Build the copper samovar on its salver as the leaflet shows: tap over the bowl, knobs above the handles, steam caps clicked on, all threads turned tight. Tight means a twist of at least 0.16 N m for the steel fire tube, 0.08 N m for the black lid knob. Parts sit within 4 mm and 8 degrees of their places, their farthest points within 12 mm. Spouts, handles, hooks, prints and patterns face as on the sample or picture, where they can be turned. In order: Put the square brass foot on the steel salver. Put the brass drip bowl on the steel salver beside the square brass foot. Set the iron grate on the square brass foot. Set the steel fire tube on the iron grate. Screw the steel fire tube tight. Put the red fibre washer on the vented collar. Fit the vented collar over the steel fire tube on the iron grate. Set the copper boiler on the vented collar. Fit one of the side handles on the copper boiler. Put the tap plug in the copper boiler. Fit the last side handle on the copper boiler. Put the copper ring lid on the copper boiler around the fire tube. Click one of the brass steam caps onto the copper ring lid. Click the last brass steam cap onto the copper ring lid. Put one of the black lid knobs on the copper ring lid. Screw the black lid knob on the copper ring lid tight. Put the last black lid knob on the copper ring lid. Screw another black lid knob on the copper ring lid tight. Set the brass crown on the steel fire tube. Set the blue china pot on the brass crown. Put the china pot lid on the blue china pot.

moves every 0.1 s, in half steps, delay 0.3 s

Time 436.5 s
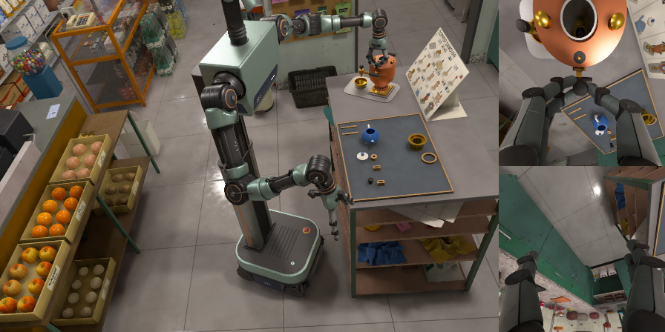C545 R529781452527596488542500591126t500425646i512574647m488574647e445761480 L610793691499600499584500445015t500516645i512484646m488485646e530728692

L504498509501486498500
L500498504
L496498502
L496498500500500500500
hold
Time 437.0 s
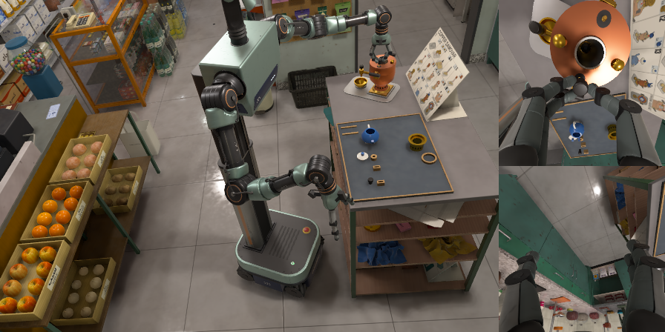C545 R529781452527596488542500591126t500425646i512574647m488574647e445761480 L614793698500600500596500471015t500516645i512484646m488485646e536729686

hold
hold
hold
L495496497
L495494497
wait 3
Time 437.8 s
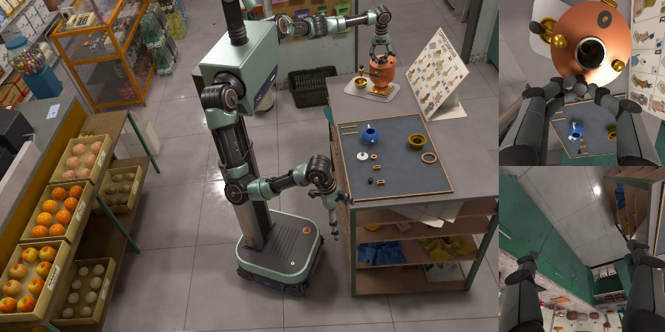C545 R529781452527596488542500591126t500425646i512574647m488574647e445761480 L614793698500600500596500471015t500516645i512484646m488485646e535729686

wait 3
L496504500
L494510499
L494514499502500501500
L496512500
hold
L498500499
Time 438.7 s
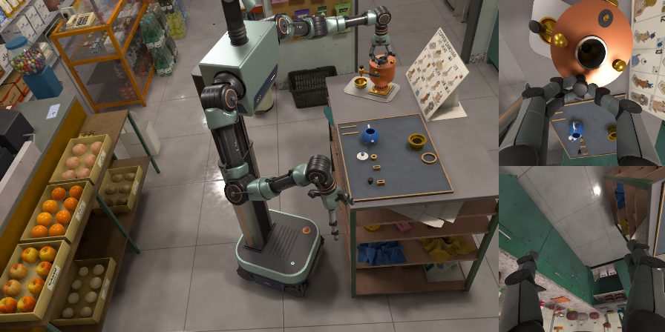C545 R529781452527596488542500591126t500425646i512574647m488574647e445761480 L614794698500600500596500471015t500516645i512484646m488485646e535730686

hold
L496498500
hold
hold
L497498498501522498500
